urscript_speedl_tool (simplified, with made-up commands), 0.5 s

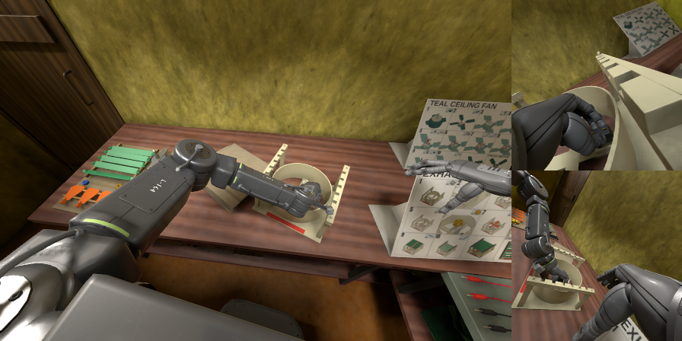R 387 335 234, -25 95 18, -45 -27 85, 81, tips 13 -10 103, 18 89 104, 3 90 105, -11 90 102, -24 88 86. L 224 572 359, 36 93 6, -32 18 -93, 8, tips 10 -28 103, 20 -47 105, 6 -50 105, -9 -36 47, -18 -35 43. Base. Head 14 49. Camera 1418, 0 75 66, 100 0 0

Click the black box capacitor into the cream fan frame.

right: speedl(in_tool([0.000, 0.000, 0.000, 0.00, 0.00, 0.00]), a=5)
right: rq_move(0)
right: set_thumb([0.000, 0.000, 0.000])
right: set_index([0.000, 0.000, 0.000])
right: set_middle([0.000, 0.000, 0.000])
right: set_ring([0.000, 0.000, 0.000])
right: set_little([0.000, 0.000, 0.000])
left: speedl(in_tool([0.003, -0.005, 0.009, -0.23, -0.17, -0.04]), a=5)
left: rq_move(255)
left: set_thumb([0.002, -0.001, -0.003])
left: set_index([0.000, 0.000, 0.000])
left: set_middle([0.000, 0.000, 0.000])
left: set_ring([0.000, 0.000, 0.000])
left: set_little([0.000, 0.000, 0.000])
set_base([0.000, 0.000, 0.000])
set_head([0.00, 0.00])
